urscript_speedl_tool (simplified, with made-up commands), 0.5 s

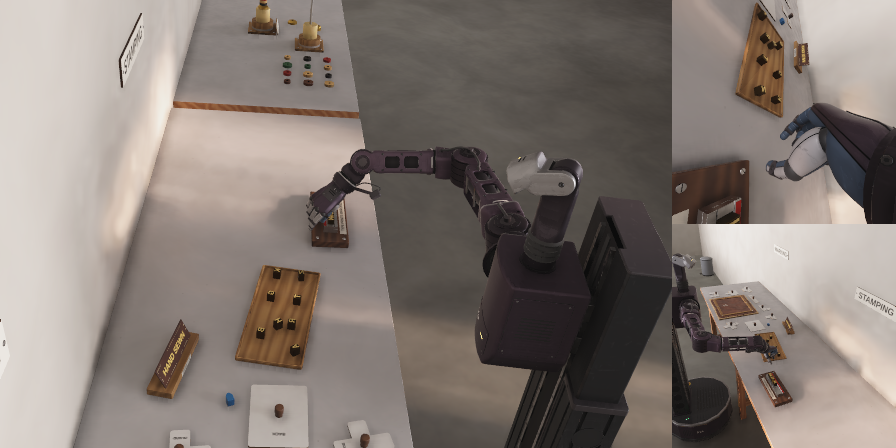R 54 1111 1547, -29 94 21, -62 -2 -78, 21, tips 12 16 104, 13 63 106, 5 37 62, -8 33 55, -18 32 50. Base. Camera 1983, 5 58 81, 100 -9 0

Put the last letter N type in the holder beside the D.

speedl(in_tool([0.057, 0.136, -0.012, -0.34, 0.01, -0.90]), a=5)
rq_move(187)
set_thumb([0.000, 0.000, 0.000])
set_index([0.000, 0.000, 0.000])
set_middle([0.000, 0.000, 0.000])
set_ring([0.000, 0.000, 0.000])
set_little([0.000, 0.000, 0.000])
set_base([0.000, 0.000, 0.000])
